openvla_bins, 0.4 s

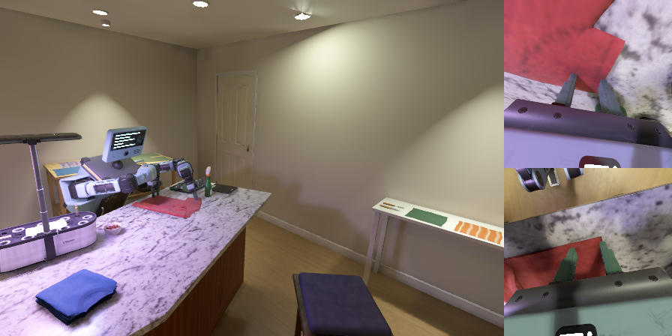R -728 203 1929, -5 97 24, 34 -21 92, 40. L -417 221 1906, 30 91 30, -20 -24 95, 38. Base. Camera 727, 5 -97 -25

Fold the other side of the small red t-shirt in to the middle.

126 129 124 128 128 128 67 129 130 124 129 128 129 67 128 128 128
